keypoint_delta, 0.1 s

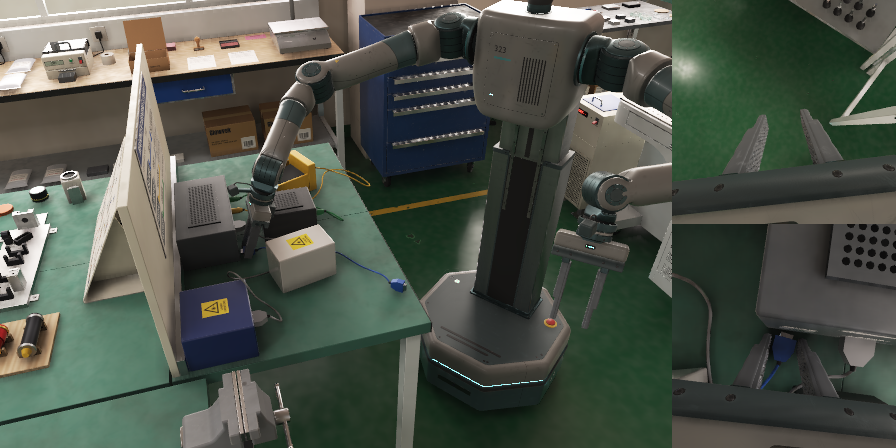R -294 952 1232, -33 94 -9, -26 0 97, 39. L 438 796 776, -21 91 -37, -87 1 50, 49. Base. Camera 968, -2 58 82, 100 4 0

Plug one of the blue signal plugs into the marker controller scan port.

R506499502 L500500500 B500500500
